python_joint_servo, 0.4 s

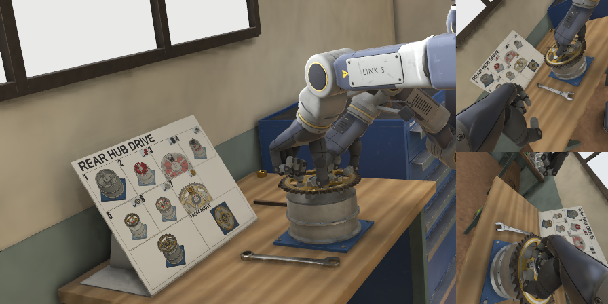R joints 35 18 -73 126 7 -92 -6, 382 -41 132, 20 -19 -96, 69 73 0, 15, tips 17 26 107, 17 68 108, 7 44 74, -10 40 66, -21 39 59. L joints 83 94 -95 123 91 -47 -1, 393 220 202, 0 0 -100, -76 65 0, 15, tips 18 -26 106, 17 -68 108, 6 -43 74, -10 -40 66, -21 -39 60. Torso joints 620. Base. Camera 171 1263 544, 32 -92 -24, -95 -29 -12
right.servo_j([0.606, 0.320, -1.279, 2.191, 0.115, -1.602, -0.096])
right.gripper.move(0.015)
right.move_thumb(0.017, 0.026, 0.107)
right.move_index(0.017, 0.068, 0.108)
right.move_middle(0.007, 0.044, 0.074)
right.move_ring(-0.010, 0.040, 0.066)
right.move_little(-0.021, 0.039, 0.059)
left.servo_j([1.447, 1.637, -1.653, 2.140, 1.594, -0.819, -0.019])
left.gripper.move(0.015)
left.move_thumb(0.018, -0.026, 0.106)
left.move_index(0.017, -0.068, 0.108)
left.move_middle(0.006, -0.043, 0.074)
left.move_ring(-0.010, -0.040, 0.066)
left.move_little(-0.021, -0.039, 0.060)
torso.move(0.620)
base.move(0.000, 0.000, 0.000)

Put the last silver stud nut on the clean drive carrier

right.servo_j([0.502, 0.518, -1.057, 2.185, 0.295, -1.727, -0.001])
right.move_thumb(0.016, 0.026, 0.106)
right.move_index(0.017, 0.069, 0.108)
right.move_middle(0.007, 0.043, 0.073)
right.move_little(-0.021, 0.039, 0.060)
left.move_index(0.017, -0.068, 0.107)
